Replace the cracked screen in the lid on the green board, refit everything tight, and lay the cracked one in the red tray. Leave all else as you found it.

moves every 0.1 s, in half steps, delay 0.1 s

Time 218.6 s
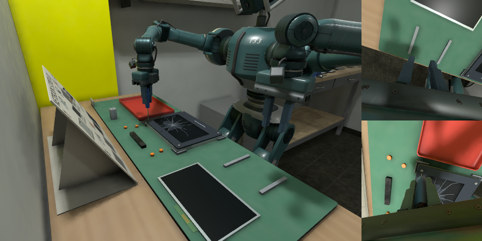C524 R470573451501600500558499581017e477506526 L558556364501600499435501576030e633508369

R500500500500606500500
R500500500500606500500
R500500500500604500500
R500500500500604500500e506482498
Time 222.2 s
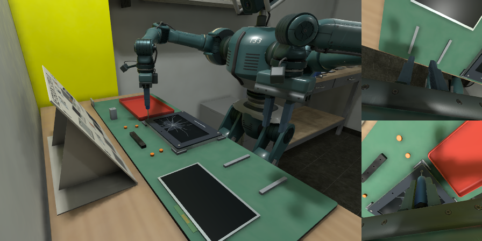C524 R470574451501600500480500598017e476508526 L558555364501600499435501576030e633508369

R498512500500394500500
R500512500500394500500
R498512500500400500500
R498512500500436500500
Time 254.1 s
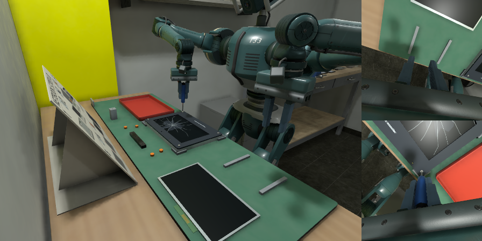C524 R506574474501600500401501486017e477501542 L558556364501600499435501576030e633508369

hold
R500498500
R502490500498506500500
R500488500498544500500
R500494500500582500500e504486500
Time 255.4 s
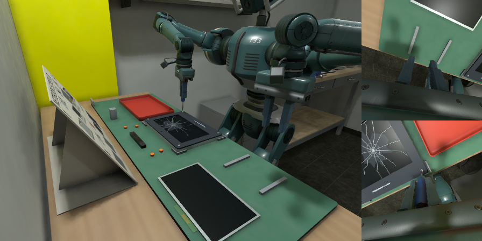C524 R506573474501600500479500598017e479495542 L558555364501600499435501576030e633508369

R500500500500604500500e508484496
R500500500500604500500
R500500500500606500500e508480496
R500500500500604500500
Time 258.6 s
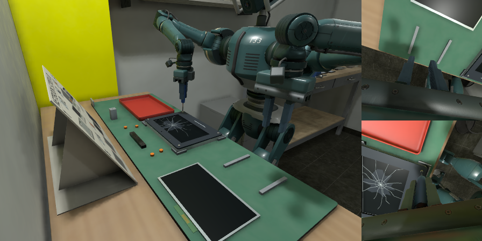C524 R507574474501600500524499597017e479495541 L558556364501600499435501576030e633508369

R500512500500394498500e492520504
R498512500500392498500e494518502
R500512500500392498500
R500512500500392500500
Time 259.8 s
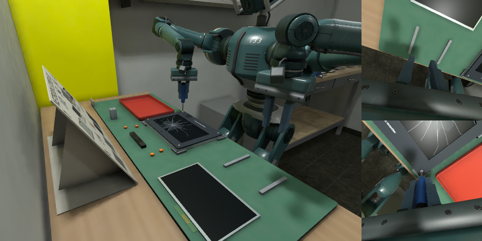C524 R506574474501600501401501487017e477501542 L558555364501600499435501576030e633508369

R500500500
R500490500498506498500
R500488500498542500500
R500494500500582500500e504486500
R500500500500600500500
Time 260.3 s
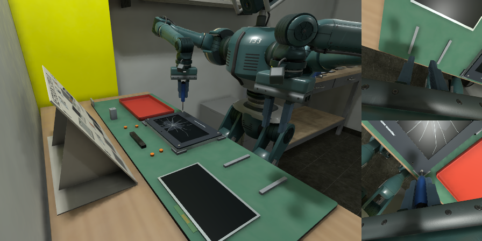C524 R506573474501600500400501500017e477500543 L558556364501600499435501576030e633508369

R500500500500604500500
R500500500500604498500e506482498
R500500500500604498500
R500500500500604500500
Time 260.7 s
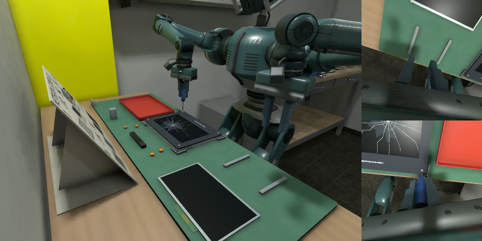C524 R506573474502600500435501576017e479496542 L558555364501600499435501576030e633508369

R500500500500606500500
R500500498500606500500e506484496
R500500500500604500500
R500500500500604500500e508482496
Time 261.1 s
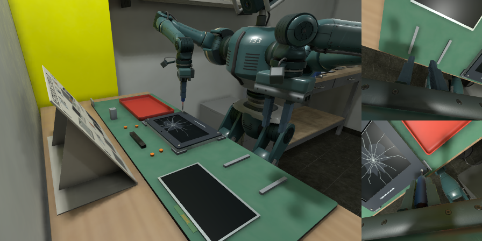C524 R506573474501600500508500600017e480493542 L558556364501600499435501576030e633508369

R500500500500606500500
R498500500500606500500
R500500500500604500500e508480496
R500500500500604500500
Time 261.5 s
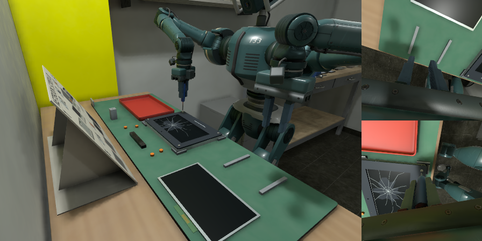C524 R506573474501600500577499564017e481490541 L558556364501600499435501576030e633508369

R500500500500604500500e510478496
R500500500500604500500
R500500500500604500500
R500500500500606500500e514476494
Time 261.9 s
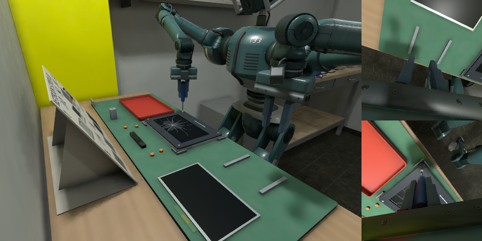C524 R506573474501600500600499502017e483486540 L558556364501600499435501576030e633508369

R500500500500606500500
R500500500500604500500
R500500500500604500500e516474491
R500500500500604500500e510484494
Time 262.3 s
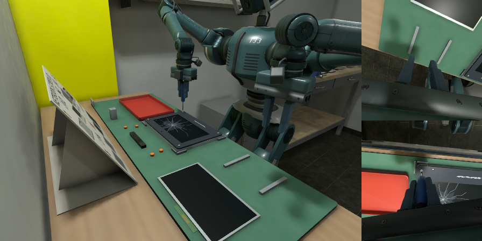C524 R506573474501600500564499424017e487480538 L558556364501600499435501576030e633508369

R500502500500598500500
R498512500500560498500e498504496
R500518500500514500500e492512494
R500516500500460500500e488520498
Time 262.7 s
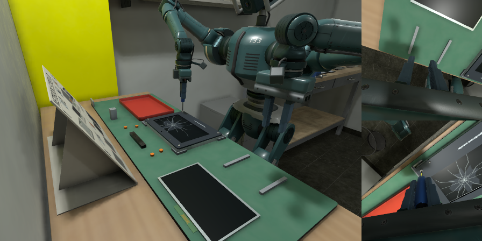C524 R506574474501600500515500401017e487479537 L558556364501600499435501576030e633508369

R500516500500416500500e484526503
R500516500500398498500e482530505
R500512500500394498500e484526505
R500512500498394500500
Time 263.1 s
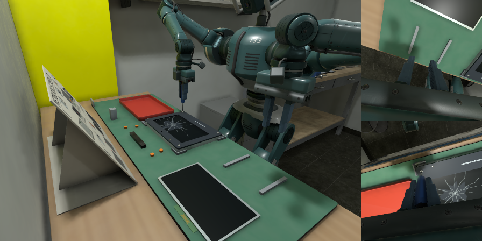C524 R506574474501600500567500426017e484484538 L558556364501600499435501576030e633508369

R500512500498392500500
R500512500500392498500
R500512500500394498500e488524504
R500512500500394500500e490520504
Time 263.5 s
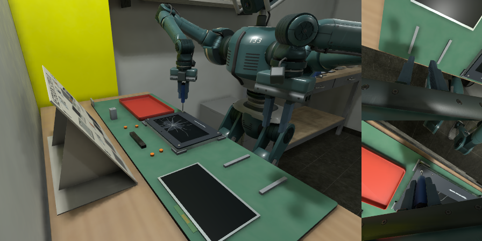C524 R506574474501600500600499495017e482489539 L558556364501600499435501576030e633508369

R500512500498392500500e490522504
R500512500500392498500e490522504
R498512500500394498500e490522504
R500512500500394498500e490522504
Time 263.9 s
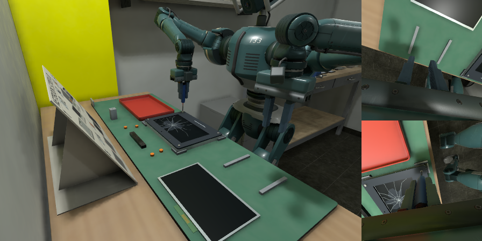C524 R507574474501600500580499560017e481491540 L558556364501600499435501576030e633508369

R500512500498392500500e490522504
R500512500498392500500e492520504
R498512500500394498500e492520504
R498512500500394498500e494518502
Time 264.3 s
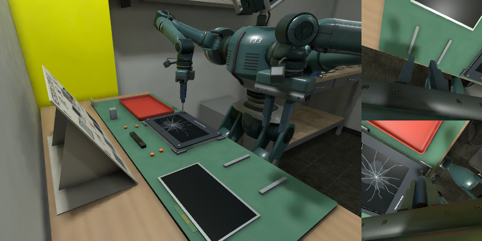C524 R507574474501600500514500599017e479495541 L558555364501600499435501576030e633508369

R500512500500392500500
R500512500498392500500
R500512500500394500500
R500512498500394500500e494516500
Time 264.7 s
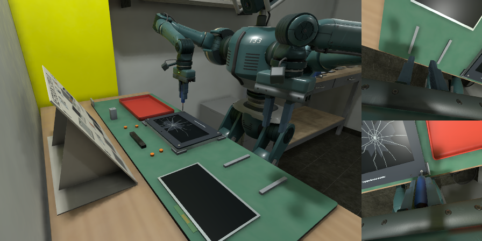C524 R507574474501600500440500580017e478498542 L558556364501600499435501576030e633508369

R498512498500392498500e496512500
R498510498500392498500e496514500
R500510500498400500500e496516502
R500510500498438500500
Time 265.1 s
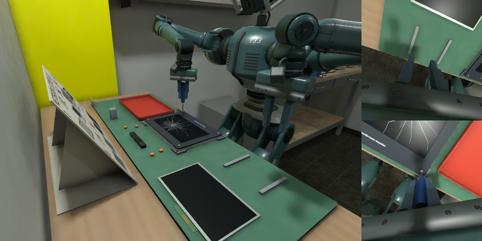C524 R506574474501600501400501505017e477500542 L558556364501600499435501576030e633508369

R500510500498476500500
hold
hold
R500500498500498498500
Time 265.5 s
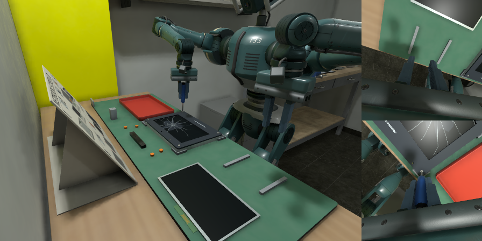C524 R506574474500600500401500486017e477501542 L558555364501600499435501576030e633508369

R500490498500506498500
R500488498498542500500
R500494500500582500500e504486502
R500500502500602500500
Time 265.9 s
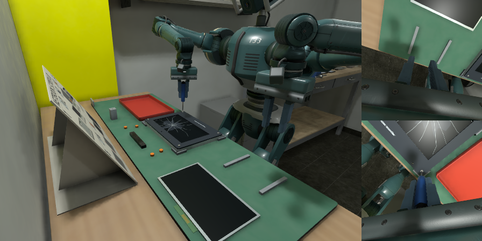C524 R506573474501600500400501508017e478499542 L558556364501600499435501576030e633508369

R498500500500606500500
R500500500500604500500e504484498
R500500500500604498500
R500500500500604500500
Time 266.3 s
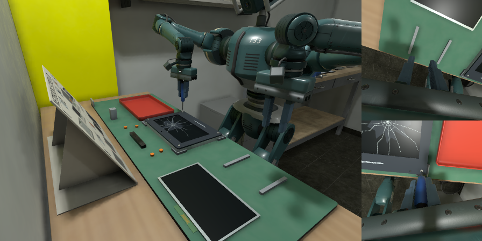C524 R506573474501600500428501570017e478497542 L558555364501600499435501576030e633508369

R500500500500604500500e506484498
R500500500500604500500
R500500500500604500500e508482498
R500500500500606500500
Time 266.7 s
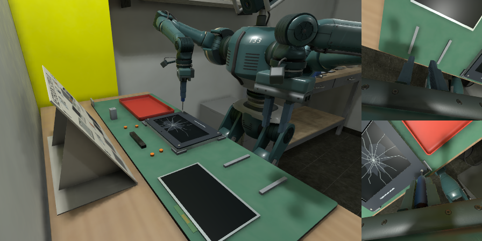C524 R506573474501600500508500600017e480493541 L558556364501600499435501576030e633508369

R500500500500606500500
R500500500500604500500e508482496
R500500500500604500500
R500500500500604500500e510478494
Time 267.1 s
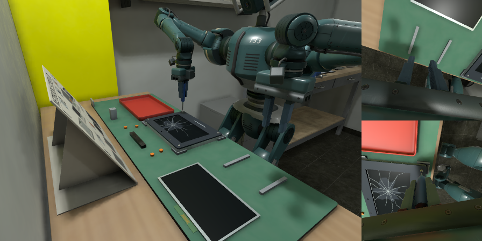C524 R506573474501600500570499572017e481490541 L558556364501600499435501576030e633508369

R500500500500604500500
R500500500500606500500
R500500500500606500500e512478494
R500500500500604500500
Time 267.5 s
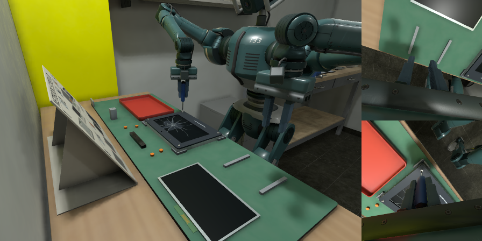C524 R506573474501600500600499491017e484485539 L558556364501600499435501576030e633508369

R500500500500604500500
R500500500500604500500e516474491
R498500500500604500500
R500500500500604500500e506490496
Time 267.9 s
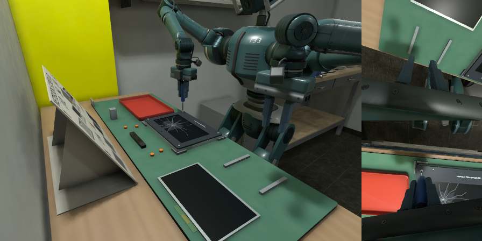C524 R506573474501600500564499423017e487480538 L558556364501600499435501576030e633508369

R500502500500598500500
R500512500500562500500
R500518500500514500500
R500516500500460500500
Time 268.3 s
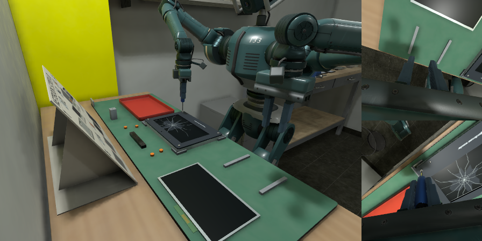C524 R506574474501600500514500401017e487479537 L558555364501600499435501576030e633507369

R500516500500418498500
R500516500500400498500
R500516502500396498500
R500516502500396500500
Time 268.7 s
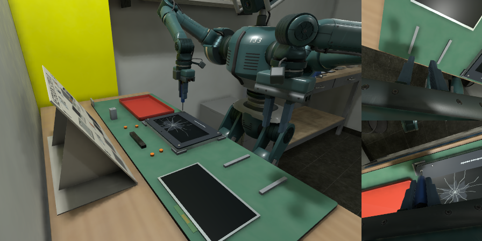C524 R506574474501600500558500419017e485483538 L558556364501600499435501576030e633508369

R500516502500396500500e488524502
R500516502500394498500e490522502
R498516502500394498500
R498516502500396500500
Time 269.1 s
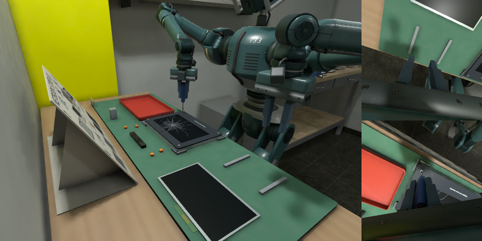C524 R506574474501600500600499492017e482488540 L559556364501600499435501576030e633508369

R498516500500396500500
R498516500500396500500e490522500
R498516500500396500500e492518500
R498516500500396500500e492518500
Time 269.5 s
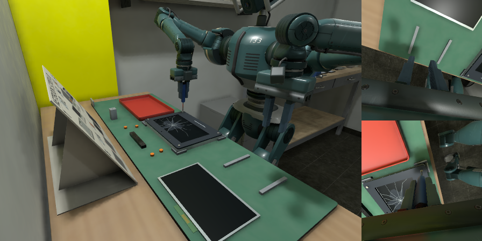C524 R507574474501600500583499556017e481491540 L558555364500600499435501576030e633508369

R498516500500394500500
R498516500500396500500
R498516500498396500500
R498516500498394498500e494516504
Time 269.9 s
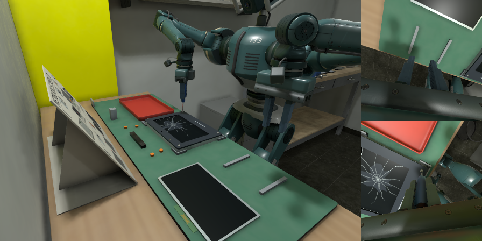C524 R507574474501600501521499598017e479494541 L558555364501600499435501576030e633508369

R498516500500394498500
R498516500500396500500
R498516500498396500500
R498514500498396500500e494518502
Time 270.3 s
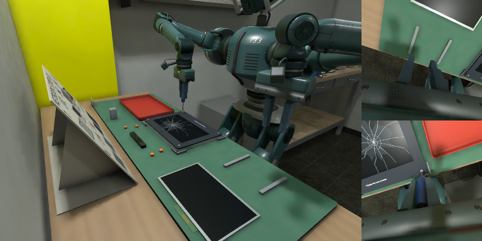C524 R507574474501600500447500585017e478497541 L558556364500600499435501576030e633508369

R498514498500402500500e494516500
R498514498500438500500e496512498
R498514498498476500500
R498514500498494500500
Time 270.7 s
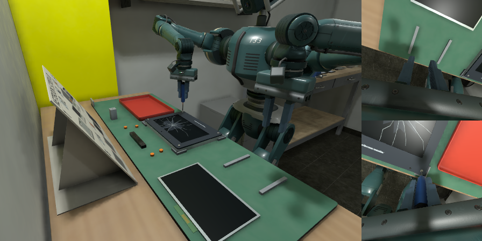C524 R506574474501600501407501536017e478499542 L558555364501600499435501576030e633508369

hold
R498512500
R498498500
R500484496
R511482480500504500500
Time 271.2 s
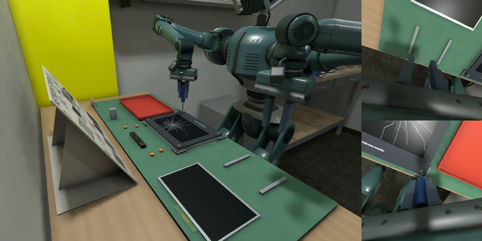C524 R506574474501600500406501535017e478499542 L558556364501600499435501576030e633508369

R525490461500512500500
R538496441500520500500e508484426
R546498426500524500500e515482409
R551496418500526500500e521486403
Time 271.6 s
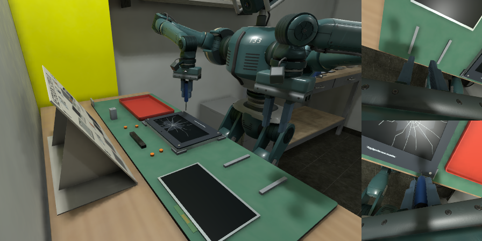C524 R511571466501600500410501543017e479497533 L558555364501600499435501576030e633508369

R553496416498528500500e527492403
R553498416498530500500e533494407
R553498414498528500500e539498409
R553498414498528500500e543500415
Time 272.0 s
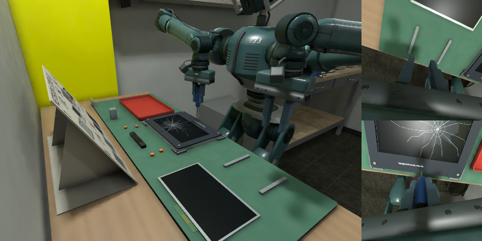C524 R525570446501600500423501563017e487494506 L558556364501600499435501576030e633508369

R551498416498528500500e547502418
R546498426500524500500e548502430
R540498437500520498500
R530498451498516500500
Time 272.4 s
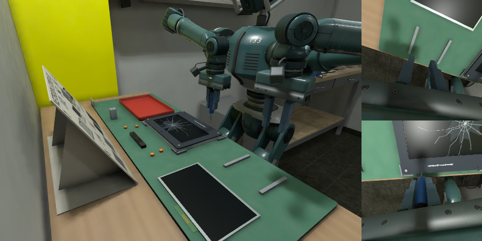C524 R535570431501600500435500576017e495494493 L558556364501600499435501576030e633508369

R521498465498512500500
R509498482
hold
R500500500
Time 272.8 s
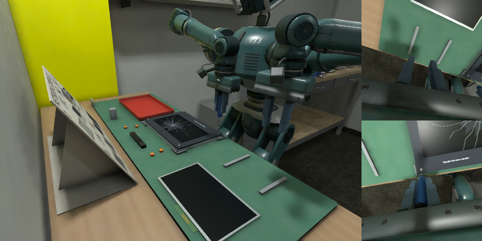C524 R540569423502600500442501581017e501496486 L558556364501600499435501576030e633508369

hold
R500500500500508500500
R500500500500548500500
R500500500500588500500
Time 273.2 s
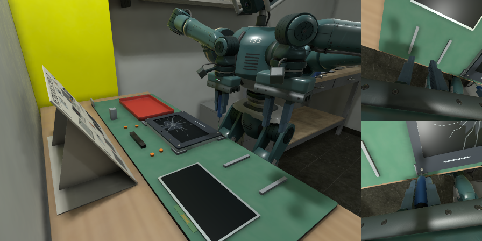C524 R540569423502600500448501585017e501496486 L558556364501600499435501576030e633508369

R500500500500606500500e516474499
R498500500500610500500
R500500500500610500500
R500500500500610500500e520470501
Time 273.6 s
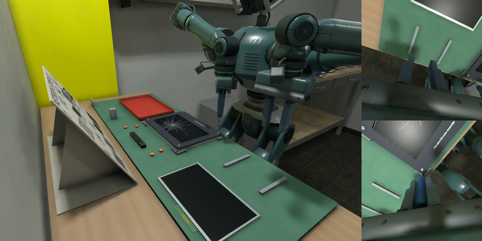C524 R540570423502600500534499594017e505490486 L558556364501600499435501576030e633508369

R500500500500610500500
R500498500498612500500
R500498500498612500500
R500500500500610500500e532470499
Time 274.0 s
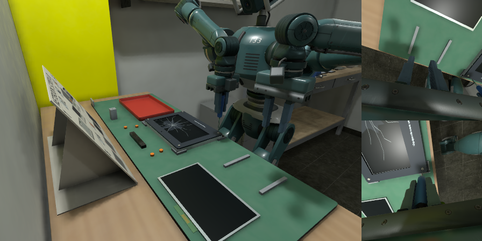C524 R540569423501600499588499548017e509485486 L558556364501600499435501576030e633508369

R500500500500610500500
R500498500500610500500e520482499
R500500500500610500500e504496500
R498500500500610498500e500500500
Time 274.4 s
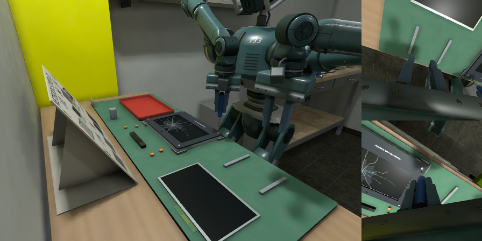C524 R540569423501600500591499458017e514479486 L558555364501600499435501576030e633508369

R498500500500612498500e502498500
R500500500500610500500e500500500
R502500500500610500500e498502500
R500500500500604500500e504498500
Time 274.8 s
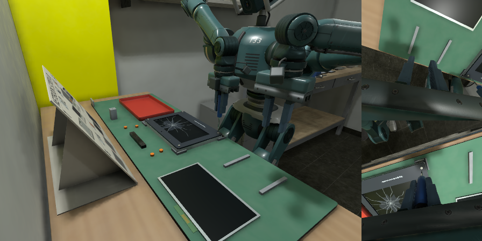C524 R540570423502600500540499408017e515479486 L558556364501600499435501576030e633508369

R500498500500566500500
hold
R500500500
R498502500500500500500
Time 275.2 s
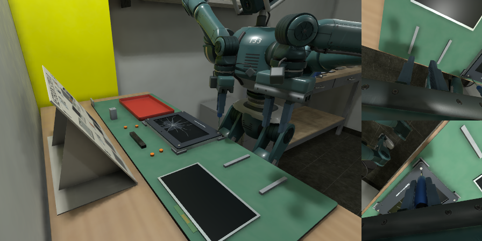C524 R540569423502600500501500400017e515478486 L558556364501600499435501576030e633508369

hold
R500508502e492508496
R502516502500498500500e488516494
R502520500500496500500e488518494
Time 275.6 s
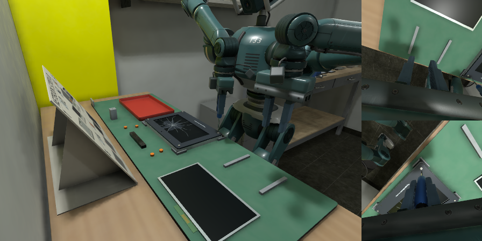C524 R540571423502600500501500400017e515479486 L558555364501600499435501576030e633508369

R502520500e490518494
R502520500e488518494
R500520500e490518494
R500514500e494512496
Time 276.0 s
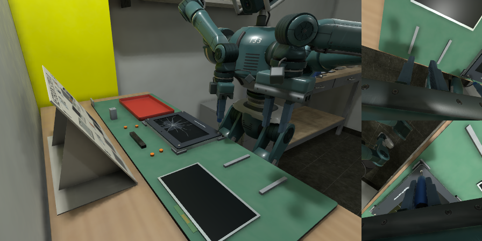C524 R540574423501600500503500400017e512484485 L558555364501600499435501576030e633508369

hold
hold
R500514500500454500500
R500514500500408500500
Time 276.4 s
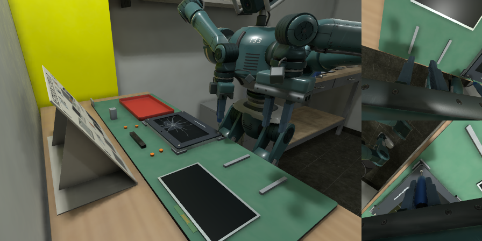C524 R540574423501600499516499401017e510485485 L558556364501600499435501576030e633508369

R500514500502392500500
R500514500502390500500
R500514502500390500500
R498516502500390498500
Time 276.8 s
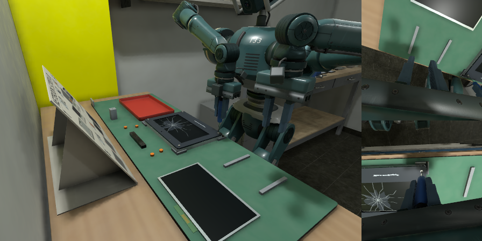C524 R540574423501600500576499435017e506490485 L558556364501600499435501576030e633508369

R498516500502390500500
R498516500502390500500
R498516502500390500500e488526498
R498516502500390500500
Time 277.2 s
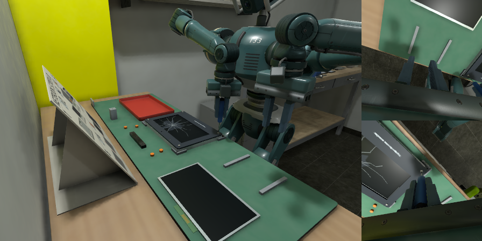C524 R540574423502600500598498520017e502497485 L558556364501600499435501576030e633508369

R498516500500390502500
R498516500502390502500
R498516500502390500500
R498516500500390500500
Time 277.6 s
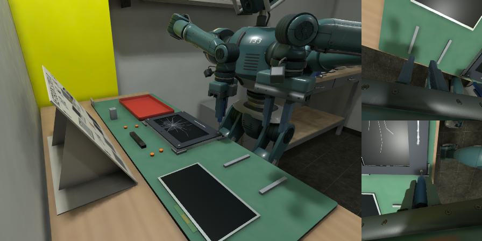C524 R540574423502600500561499579017e500500485 L558555364501600499435501576030e633508369

R498516500500390500500
R498516500500390502500e494516500
R498516500500390500500
R498516500500388500500
